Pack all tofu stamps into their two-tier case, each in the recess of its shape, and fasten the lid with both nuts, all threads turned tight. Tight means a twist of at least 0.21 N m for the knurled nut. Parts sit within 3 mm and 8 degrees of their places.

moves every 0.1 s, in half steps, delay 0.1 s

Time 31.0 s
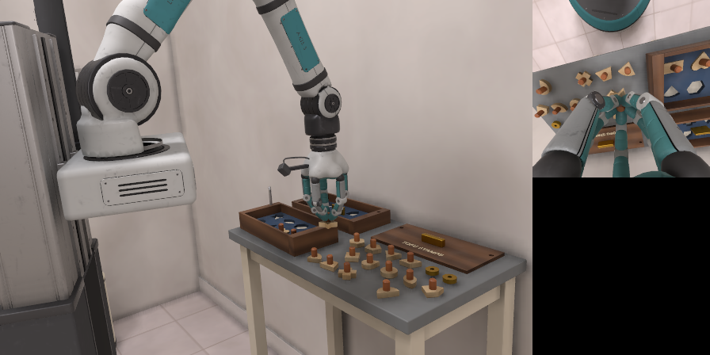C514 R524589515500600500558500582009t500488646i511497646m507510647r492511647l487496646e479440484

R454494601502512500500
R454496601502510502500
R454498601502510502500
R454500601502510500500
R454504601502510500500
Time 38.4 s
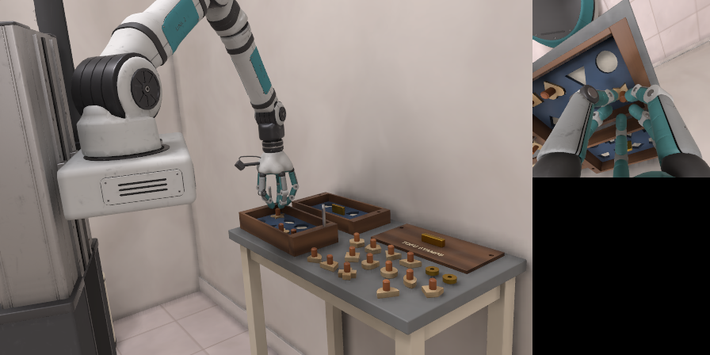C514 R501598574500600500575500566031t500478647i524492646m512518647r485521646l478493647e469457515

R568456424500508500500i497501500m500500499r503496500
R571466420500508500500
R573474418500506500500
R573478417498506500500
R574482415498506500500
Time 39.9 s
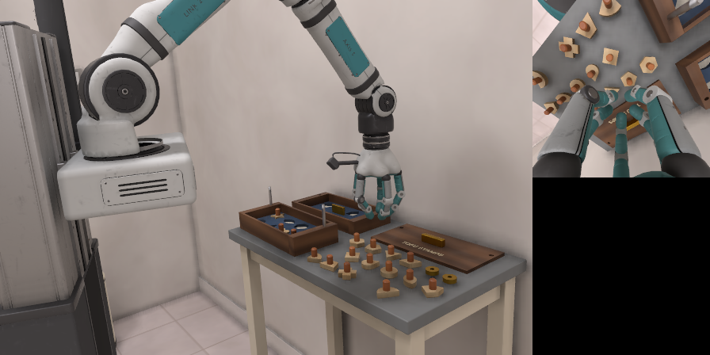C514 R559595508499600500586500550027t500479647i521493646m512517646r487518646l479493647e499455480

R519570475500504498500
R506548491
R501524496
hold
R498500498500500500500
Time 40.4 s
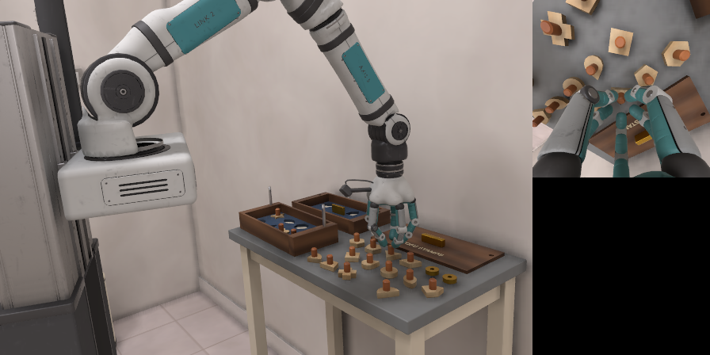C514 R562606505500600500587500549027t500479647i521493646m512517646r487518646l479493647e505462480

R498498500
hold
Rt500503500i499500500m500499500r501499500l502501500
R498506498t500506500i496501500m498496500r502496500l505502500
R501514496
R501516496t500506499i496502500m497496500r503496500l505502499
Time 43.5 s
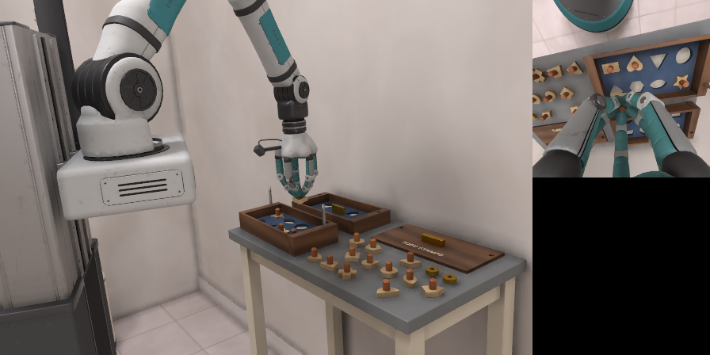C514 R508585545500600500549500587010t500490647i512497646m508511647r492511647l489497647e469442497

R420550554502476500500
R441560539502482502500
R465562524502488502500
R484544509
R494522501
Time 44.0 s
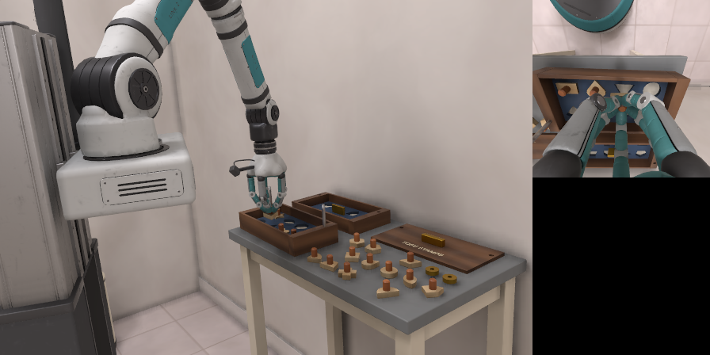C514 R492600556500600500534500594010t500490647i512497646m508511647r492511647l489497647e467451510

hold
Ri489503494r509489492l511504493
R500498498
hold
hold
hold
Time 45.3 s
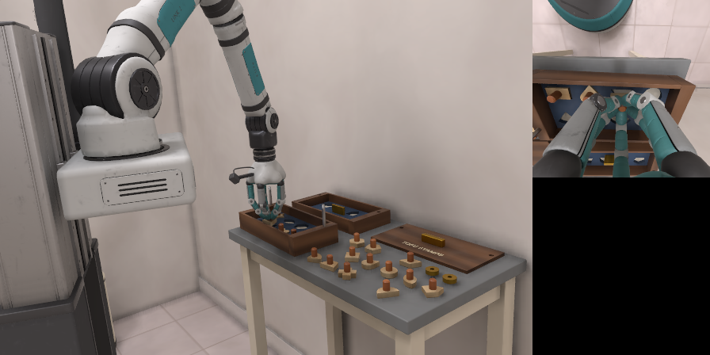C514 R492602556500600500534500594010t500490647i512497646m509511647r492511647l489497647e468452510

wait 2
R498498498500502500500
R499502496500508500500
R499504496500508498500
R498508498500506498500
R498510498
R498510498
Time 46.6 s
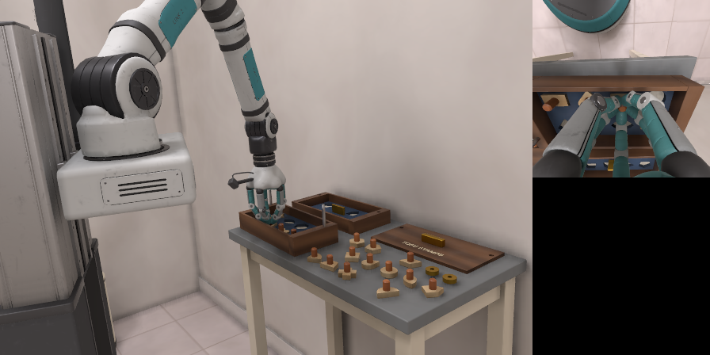C514 R492606556500600500539500592010t500490647i512497646m509511647r492511647l489497647e468454512

Rt501507496i494501497m494493495r506493495l506502496
Rt500501499i499500499m499499499r501499499l501500499
R500500498t500499500i501500500m501500500r500501500l499500500
Rm500501500r500501500
R498500498t500499500i501500500m500501500r500501500l499500500
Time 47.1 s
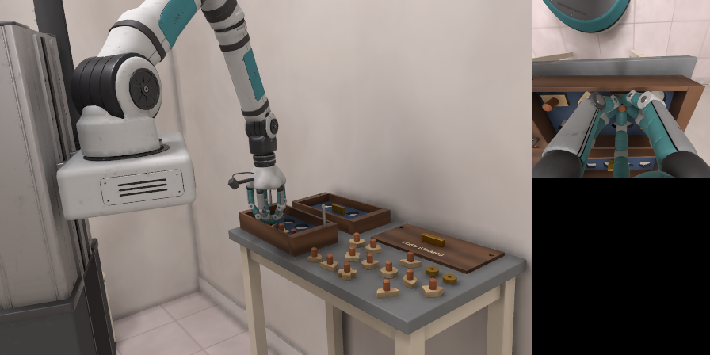C514 R492606556500600500539500592013t500488647i513496647m510513647r491513647l488496647e468454512

R498498498t500499500m500501500r499501500
Rt500496500i504499500m502503500r498503500l496499500
R498496498t500491499i507497499m504506499r495506499l493497499
R498488498t500491500i507497500l493497500
R498472498t500494500m502503500r497503500
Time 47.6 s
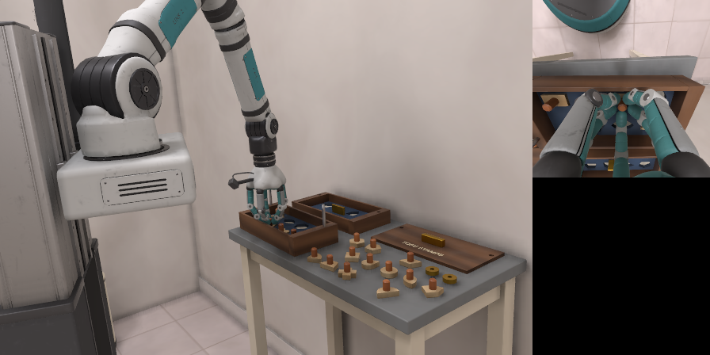C514 R492605556500600500539500592025t500481646i518494646m512517646r488517646l482494646e468453512

R504454489r499500500l497499500
R516440469500502500500
R529444447i499500500m499499500r501499500
R539472426500504500500i499500500
R545498415500506500500
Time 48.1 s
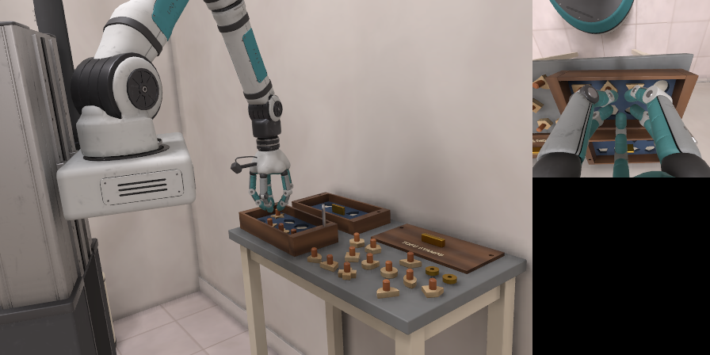C514 R498594545500600501540499591028t500478647i520493647m513518647r487517647l480493646e468444501

R549510414500506500500
R549512414498506500500
R548514412498506500500
R548516412500506500500
R546522413500506500500
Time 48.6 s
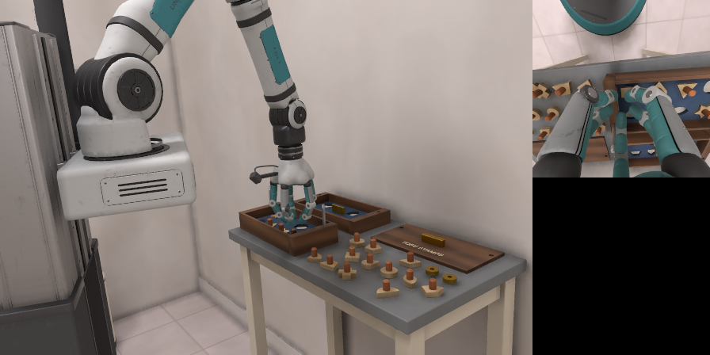C514 R511597522499600501546500589027t500478647i520493646m512517647r487517647l480493646e479443491

R539528424
R529534447498504498500
R516534469
R507524487
R499512496
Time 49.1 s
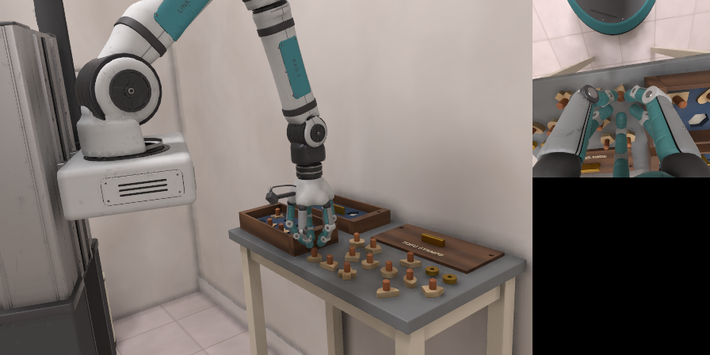C514 R518606509500600500548500588027t500478647i520493646m512517647r487517647l480493646e488448488

R498502498500500500500
hold
hold
hold
R498506498t500503500i498501500m498497500r502498500l502501500
R498514498t500505500i496502500m497496500r503496500l504501500
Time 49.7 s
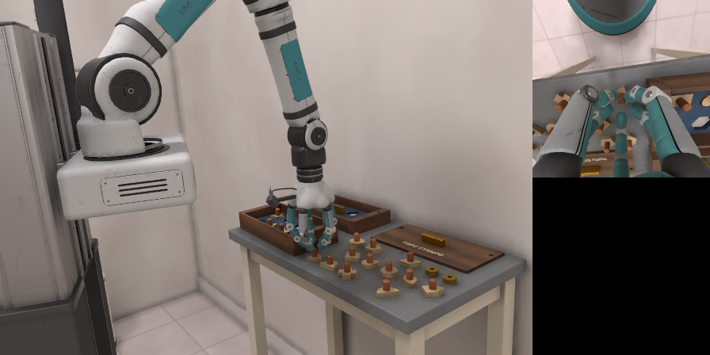C514 R518607509500600500548500588026t500479647i520493647m512517647r488517647l480493646e488449488

R498516498t500505500i496502500m497496500
R500514498t500505500i495502500m497495500r503496500l505501500
R498508498t500505500i495501500m497495500r503496500l505502500
R498504498t500505500i495501500m497495500r503496500l505502500
Rt500505500i495501500m496495500r503495500l505502500
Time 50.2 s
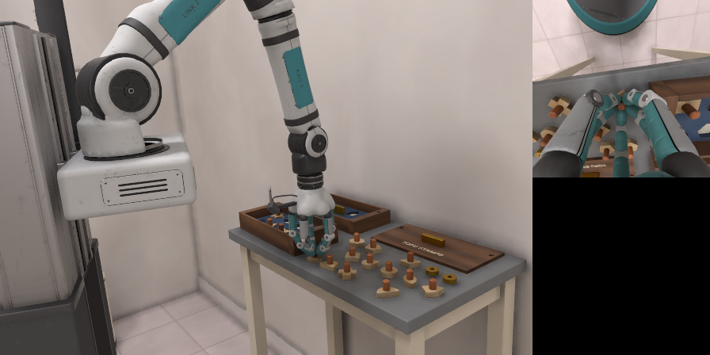C514 R518610509500600500548500588012t500486647i514496647m508511648r492512647l486495647e490451490

Rt500500499i495502500m499499499r502497500l505502500
Rt500503498i496501498m497496497r502497498l503501498
Rt500507496i492503495m494492494r505493495l507502495
R500496498t500510495i488504492m491488492r508489492l511504492
R500478498t500510495i487504492m491488492r508489492l512504493
R498456502i488504492l512504493
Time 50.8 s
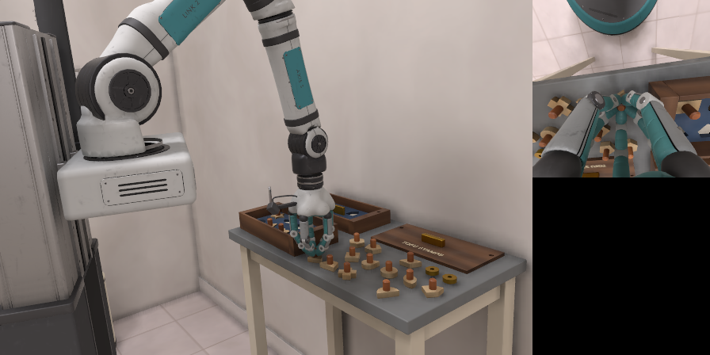C514 R518610509500600500548500588009t500488647i512496647m507510647r492510647l488496646e490450489

R499432516500496500500
R502416533500490500500
R503412547500486500500
R503416558500482500500
R504420564500480500500
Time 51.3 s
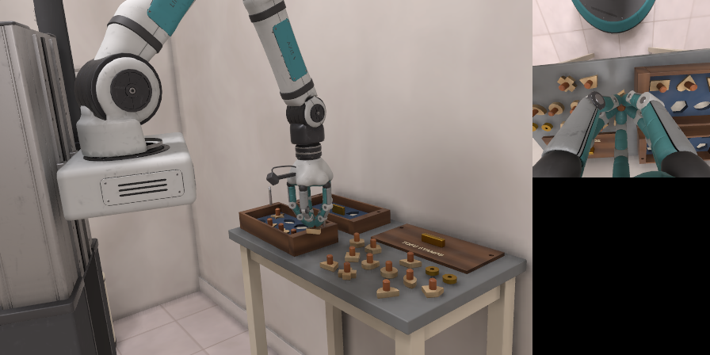C514 R519590518500600500541500591009t500488647i512496647m507510647r493510647l488496646e477439485

R505424568500480500500
R507432571500480502500
R505452570500482502500
R502510553502482500500
R502568531502480500500
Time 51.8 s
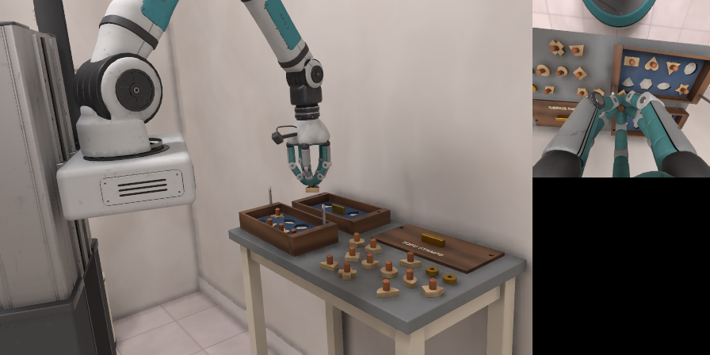C514 R521574537500600500523500597009t500488647i512496646m507510647r493510647l488496646e472438489

R501596515500484500500
R499598506500488500500
R498584500
R498564498
R498538498502500498500
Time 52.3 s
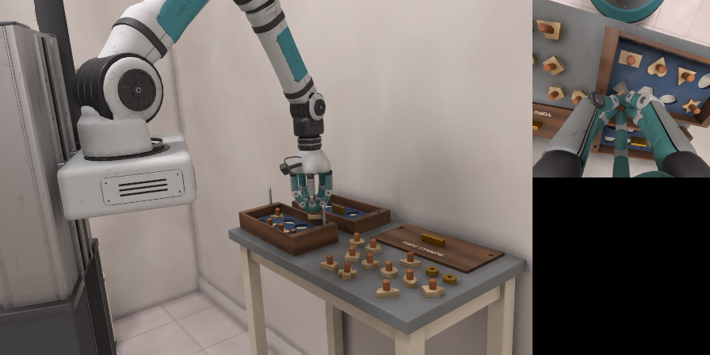C514 R521598540499600499512501599009t500488647i512496646m507510647r493510647l488496646e482452500

R498518498
hold
R498500498m493488492r509490492
hold
hold
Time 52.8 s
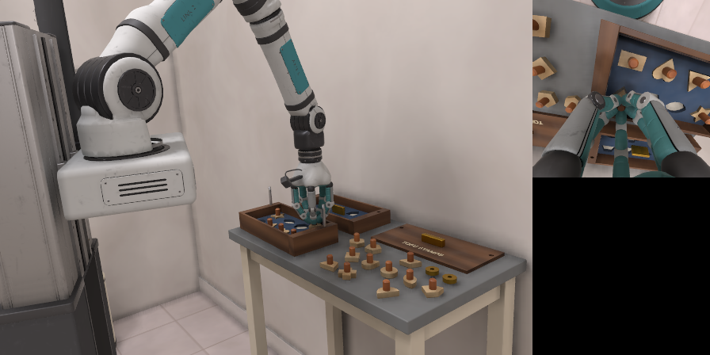C514 R521602540500600500512500599009t500488647i512496647m507510647r493510647l488496646e483453501

hold
R498500498
R498502498
R498506498
R498508498
R498510498
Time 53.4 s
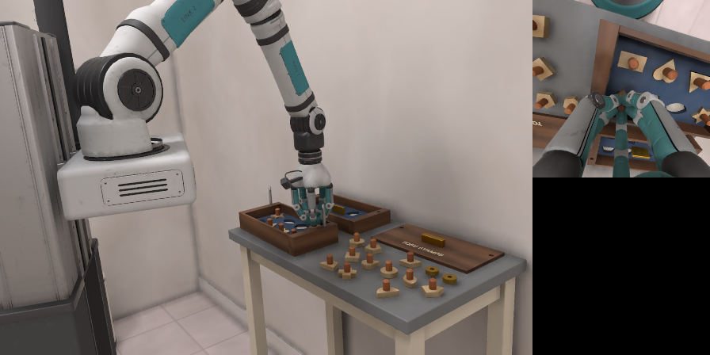C514 R521604540500600500512500599009t500488647i512496647m508510647r493510647l488496646e484454501

R498510498
R498506498
hold
hold
R498500498t500506497i491502495m494492495r506493495l508502496
Rt500502499i497501499m498498499r502498499l502501499
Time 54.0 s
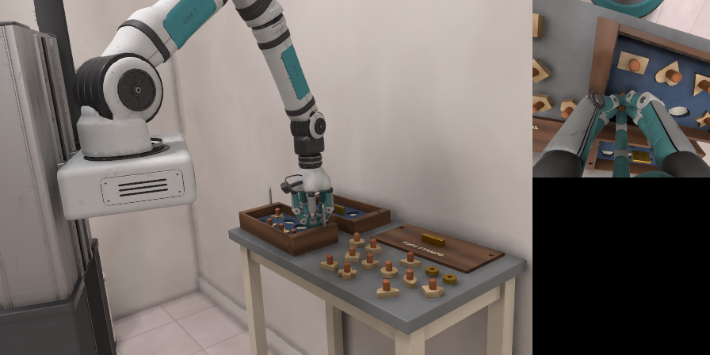C514 R521606540500600500512500599009t500488647i512496647m508510647r493510647l488496646e484456502

R498502500t500499500i501500500m500501500r500501500l499500500
hold
Rt500499499i501500499m501501499r499501499
R500498498r499502500l499500500
Rt500497499i503499499m502503499r497504500l496499499
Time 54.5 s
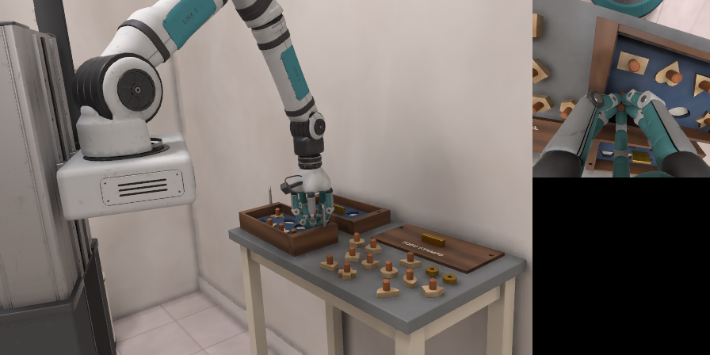C514 R521606540500600500512500599012t500485647i514495647m509511647r493510646l487496647e484456502

R500494498t500493500i507498500m504506500r494508501l492498500
R498474500t500492500i508498500r493510501l492497500
R498450498t500495500i505499500r492510501l493497501
R499424496500502500500t500499500r497504501l498499501
R501402494500504500500r500499500
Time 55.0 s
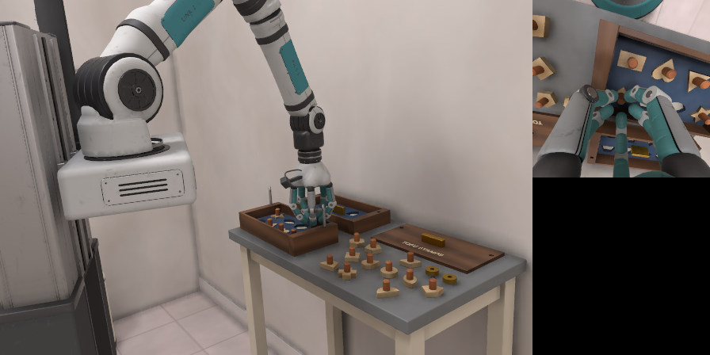C514 R521599540500600500513500599029t500478646i521493646m513517647r486519646l479493646e481449498

R502392492500506500500i499500500
R507396487500508500500
R519422467500510502500r501499500
R533454447500508502500
R544494431500508500500
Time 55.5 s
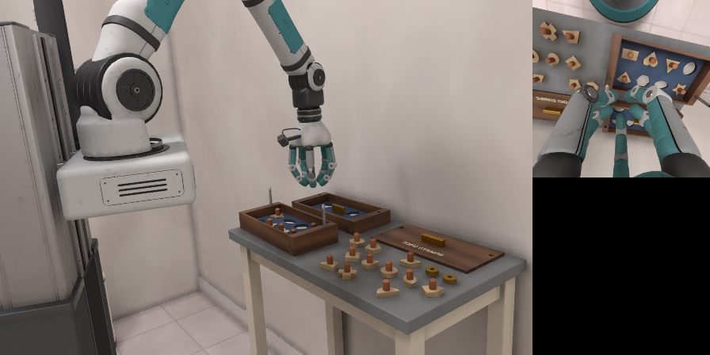C514 R524574535500600501520499598028t500479646i520493646m513517647r487518647l479493647e473437486

R548526420498510500500
R551542416498510500500
R551544416500508500500
R551542414500508500500
R551542414500510498500
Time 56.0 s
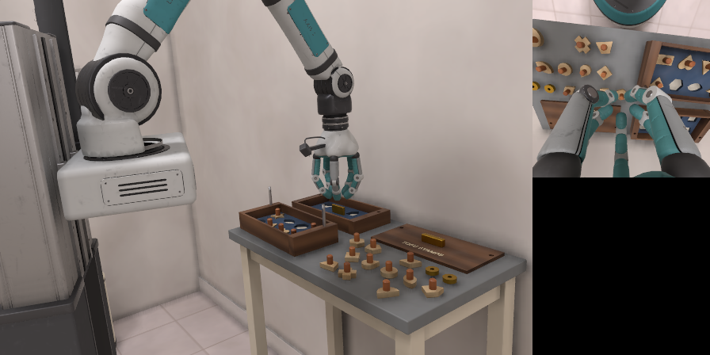C514 R537583514499600501527500596027t500479646i520493646m513517647r487518647l479493647e484441479

R551542416498510498500
R551542416498510500500
R551542416500510500500
R551542416500510498500
R551542416498508498500
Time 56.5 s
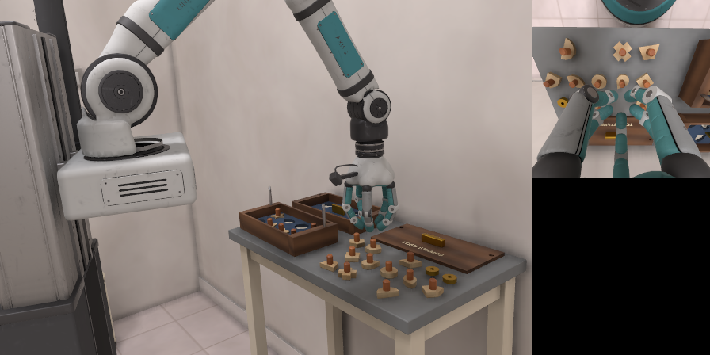C514 R551595491499600501536500593027t500479646i520493646m513517647r487518647l479493647e498449471

R549540418498508498500
R542536429500508498500
R533532445
R518522469498502500500
R504514489
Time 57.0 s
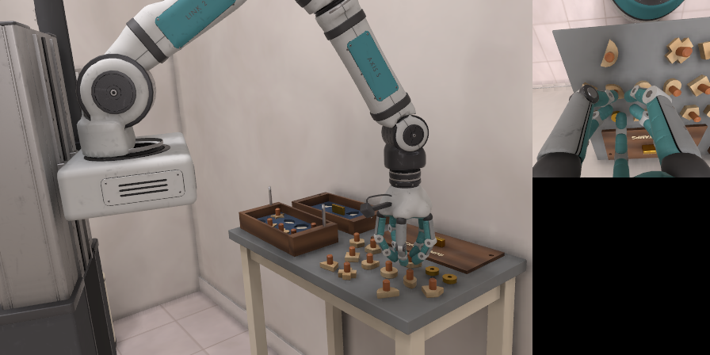C514 R563605473500600501542499591027t500479646i520493646m513517647r487518647l479493647e507458463

hold
hold
hold
hold
R498506498t500501500i499500500m498498499r501499500l502501499
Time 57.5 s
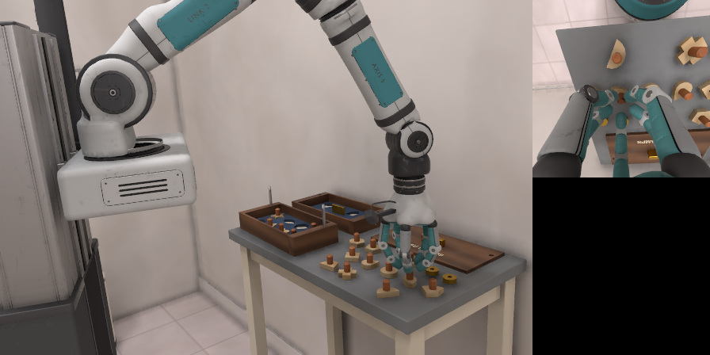C514 R563606472500600500542500591027t500479646i520493646m513517647r487518647l479493647e507459463

R498514498t500505500i496501500m496495499r503496500l506502499
R498518498l505502500
R498514498t500505500i496501500m497496500r503496500l505501500
R500508498t500505500i496502500m497496500r503496500l505501500
R500504500t500505500i496502500m497496500r503496500l505502500
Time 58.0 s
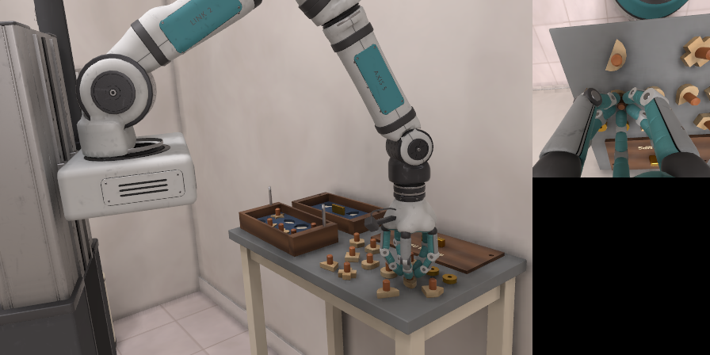C514 R563610472500600500542500591015t500485647i516495647m509512647r490513647l485495647e509461463

Rt500505500i495502500m497496500r503495500l505502500
Rt500499500i495501500m500499500r503495500l505502500
Rt500502499i499500499m499498499r501498499l502501499
Rt500505497i495502496m496494496r504495496l507502496
R498496498t500509495i490503493m493490493r506492493l511504493
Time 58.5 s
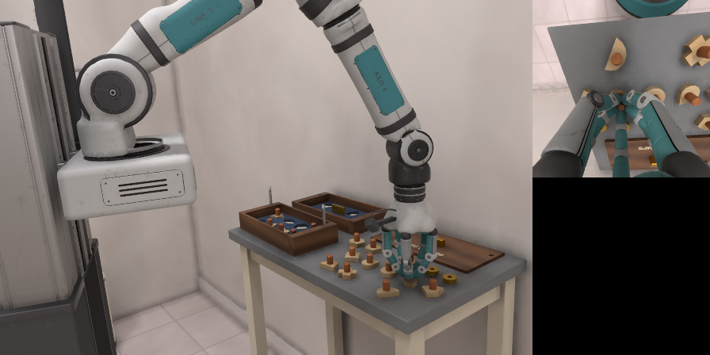C514 R563611472500600500542500591011t500486647i514496647m508511647r492510647l488496647e509462463

R498476498t500510495i487504493m491488492r508490492l513504492
R495452503i488504493r507490493
R484428519500496500500
R472416537500492500500
R460422557500488500500m492489492
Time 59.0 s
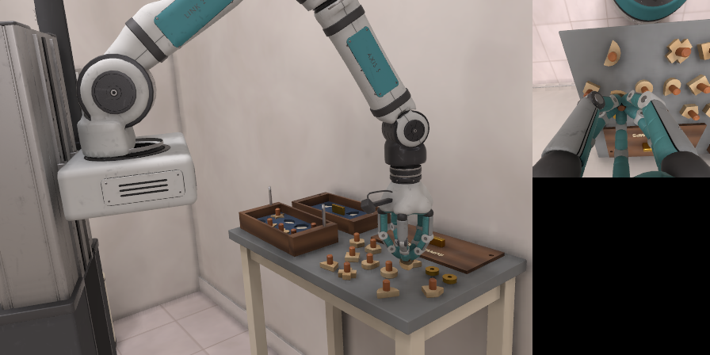C514 R560597477500600500539500592009t500488647i513496646m507510647r493510646l489496647e501451465

R451438572502484500500
R447452581502484500500
R445462583500484502500
R442472587500482502500
R440478586502482500500
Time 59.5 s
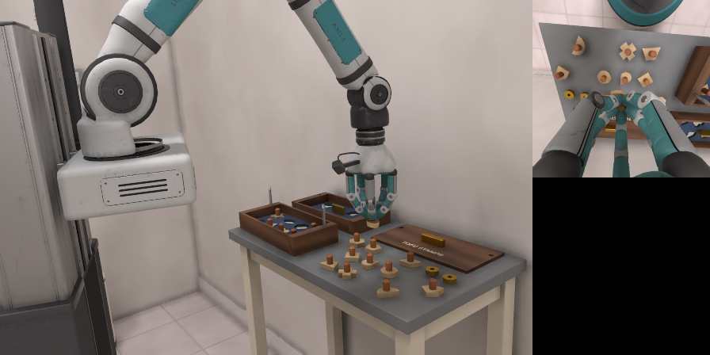C514 R546584499500600499525501597009t500488647i513496646m507510647r493510646l489496647e488442474

R442482588502482500500
R440486588502482500500
R442488588502484500500
R440490588500484500500
R440494588500482500500
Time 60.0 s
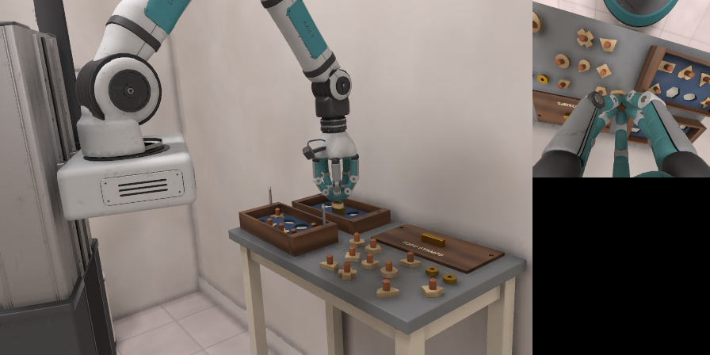C514 R531581524501600500509500600009t500488647i513496646m507510647r493510646l489496647e479440485

R440498588502482502500
R440504588502482502500
R442508588502482500500
R442516587502484500500
R443526585502484500500
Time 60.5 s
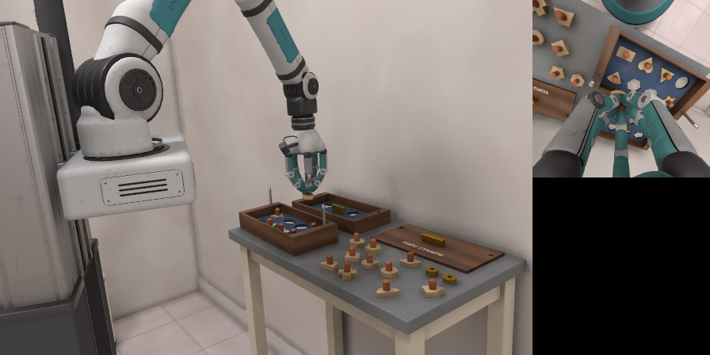C514 R516583549500600500492500600009t500488647i513496646m507510647r493510646l489496647e473443497

R446544577502482500500i489503494m493489493
R454558566502482500500
R469566543502488500500
R484564521502492500500
R495546505
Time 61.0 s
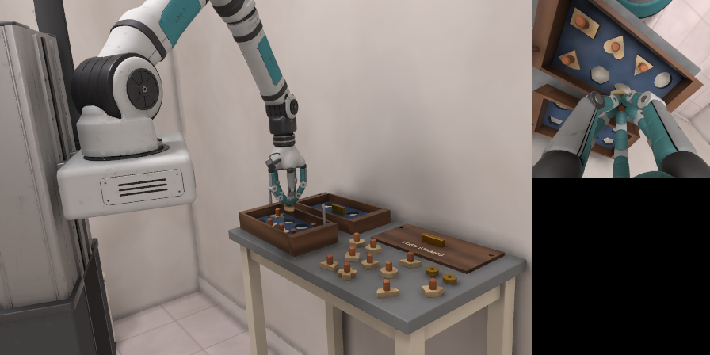C514 R506599565500600500479500598009t500487647i513496646m507510647r493510646l489496647e473456511

R498522500
R498506498
hold
hold
hold
R500498498500498500500
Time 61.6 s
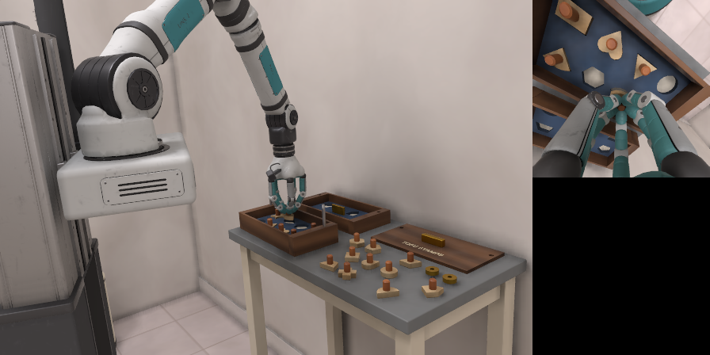C514 R505602565500600500479500598009t500487647i513496646m507510647r493510646l489496647e473458512

R500500498500496500500
R498504498500494500500
R498508498
R498508498
R498508498m493488492r507492494
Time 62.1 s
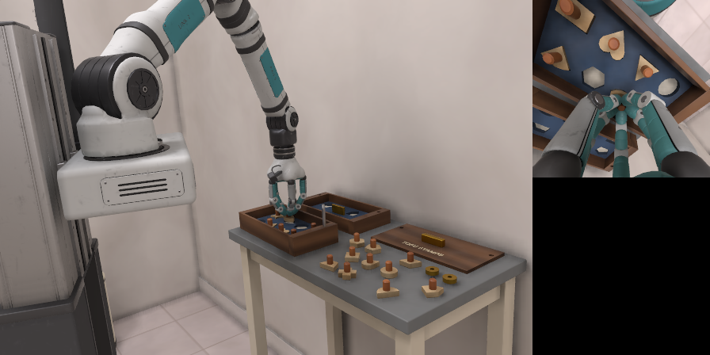C514 R506604565500600500476500597009t500487647i513496646m507510647r493510646l489496647e474459513

R498508498
hold
R498500498
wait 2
R498500498t500506497i492502496m495492495r505494496l509502495
Rt500502499i498501499m499498499r501498499l503501499
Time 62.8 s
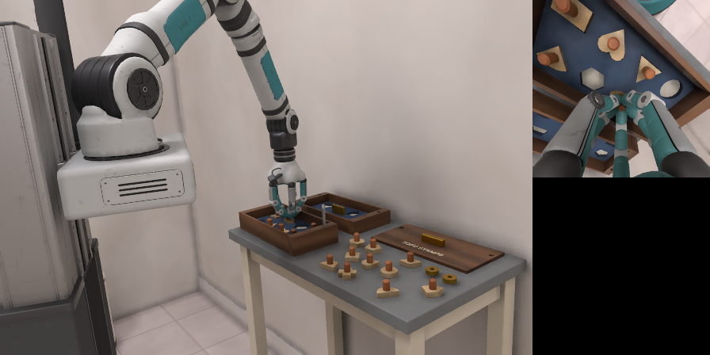C514 R506606565500600500476500597009t500487647i513496646m507510647r493510646l489496647e474460514

R498500498t500499500i501500500m500501500r500501500l499500500
R498500498r500501500
Rm500500499r500501499l499500499
Rt500499499i501499499m501500499r499501499
R498496498t500496500i503499500m502502500r498503500l497499500
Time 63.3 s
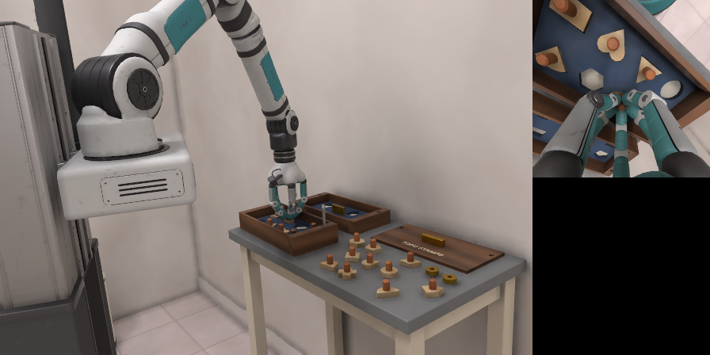C514 R506606565500600500476500597013t500486647i515496646m508512647r492512646l487496647e474460514

R500490498t500492500i508497500m505506500r496506500l492497500
R500474498t500493500i507498500r496505500
R501456494t500496500i504498500m503504500r497504500
R513434484500506500500l498499500
R532422470500514500500
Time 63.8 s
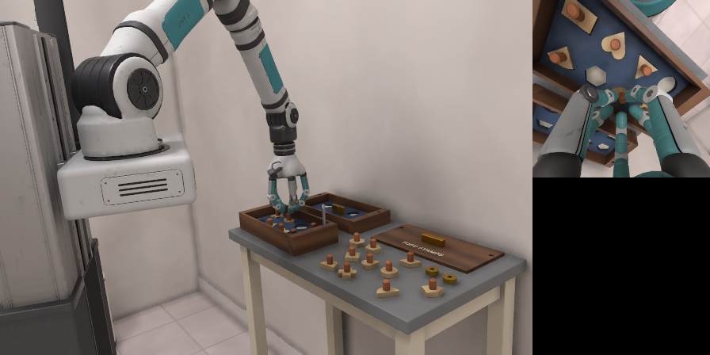C514 R507597564500600500477500597027t500478647i521493646m513517647r488517646l480493647e473454510

R552434453500524500500
R565454439500532500500
R572472435500534500500
R575484431498534500500
R575494429498534500500
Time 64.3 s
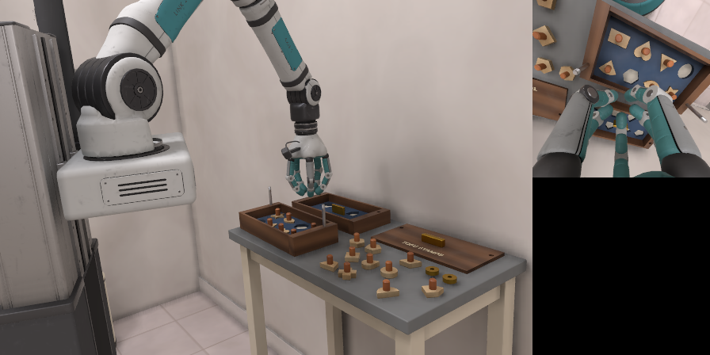C514 R524586548500600500505500600027t500478647i521493646m513517647r488517646l480493647e478447498

R575500429500534500500
R575508431500534500500
R572518435498532498500
R557546450498526498500
R538574465500518500500
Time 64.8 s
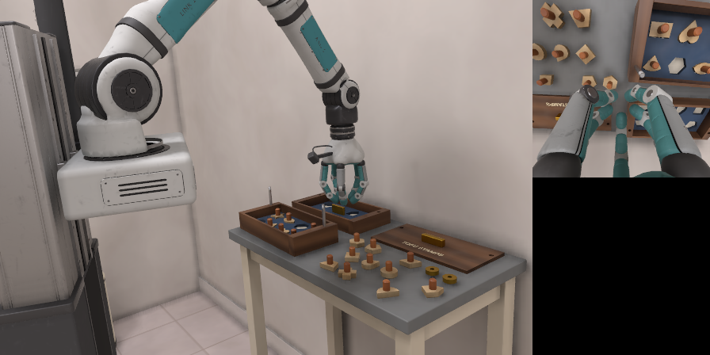C514 R543591531500600500534500594027t500478647i521493646m513517647r488517646l480493647e490452491

R518578481500510500500
R506564491
R501538496
R499516496
R498504498
